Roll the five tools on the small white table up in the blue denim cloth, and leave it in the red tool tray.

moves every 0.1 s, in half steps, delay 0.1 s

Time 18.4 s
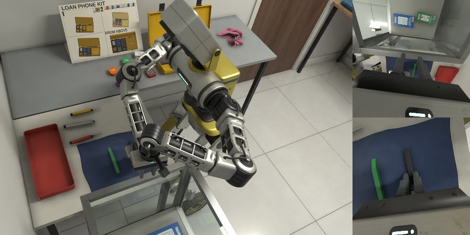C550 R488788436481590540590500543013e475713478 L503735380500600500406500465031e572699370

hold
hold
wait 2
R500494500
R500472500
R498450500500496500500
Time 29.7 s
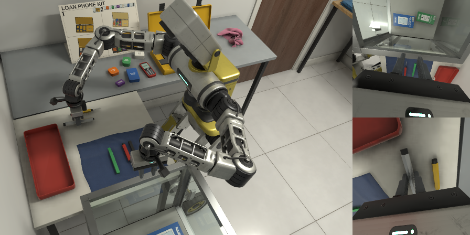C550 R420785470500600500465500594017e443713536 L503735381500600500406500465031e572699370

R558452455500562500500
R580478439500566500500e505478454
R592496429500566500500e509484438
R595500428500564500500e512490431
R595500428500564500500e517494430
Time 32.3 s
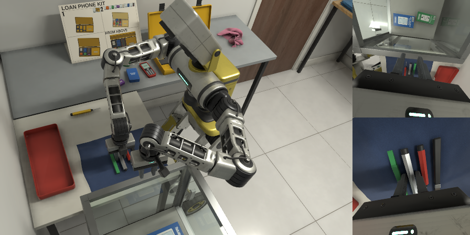C550 R473789429500600500590500543023e457711496 L503735380500600500406500465031e572699370

R478458489
R437470471
R422494463
R435516470
R461530482
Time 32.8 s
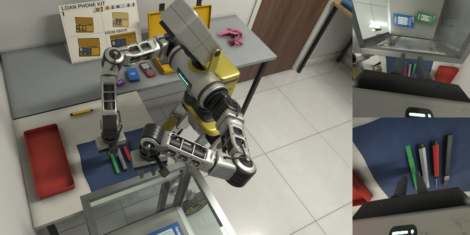C550 R463782424500600500590500543023e458710494 L503735380500600500406500465031e572699370

R485538493
R507532504
R524516511
R532504515
R532500515
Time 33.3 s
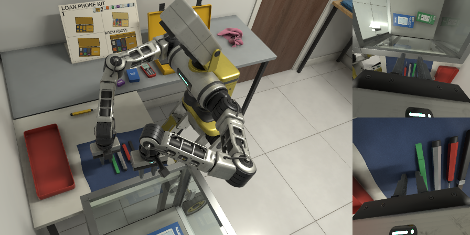C550 R459789423500600500590500543023e459715492 L503735380500600500406500465031e572699370

R530500514
R528500514
R528500514
R526500513
R518494510
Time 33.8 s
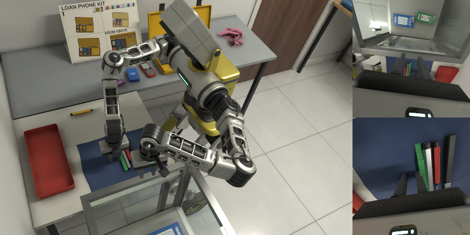C550 R468790427500600500590500543023e457713495 L503735381500600500406500465031e572699370

R504482501
R495462497
R495442497
R496446497
R498472500
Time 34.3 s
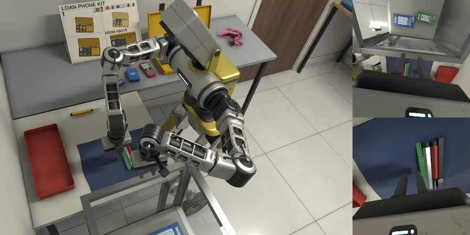C550 R470784428500600500590500543023e457708496 L503735380500600500406500465031e572699370

hold
R500500500
hold
R489494514500486500515
R470480539500462500500e477480540
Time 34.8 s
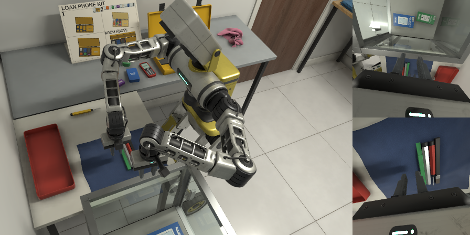C550 R469778428500600500590500544023e457707496 L503735380500600500406500465031e572699370

R450478563500446500500
R439488577500442500500
R434498584500440498500
R434500584500440498500
R436500585502442500500
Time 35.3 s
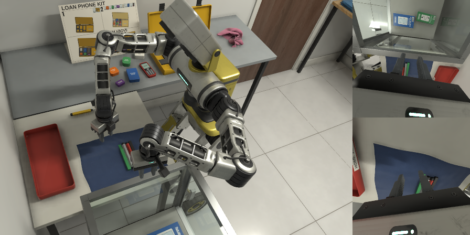C550 R456775444500600500561500579038e448704514 L503735380500600500406500465031e572699370

R433500586502442500500
R433500586500440500500
R433500586500440500500e494502580
R434500584502440500500e499500573
R434500584502440500500e503502572
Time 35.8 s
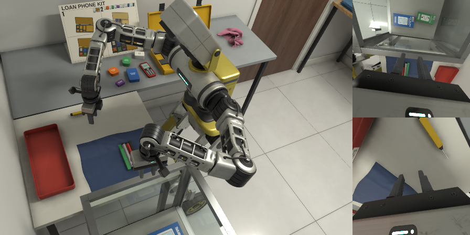C550 R436775470500600500505500600038e443705538 L503735381500600500406500465031e572699370

R434502584500442500500
R436506581500442500500
R453508560502454500500
R478506528502476500500
hold
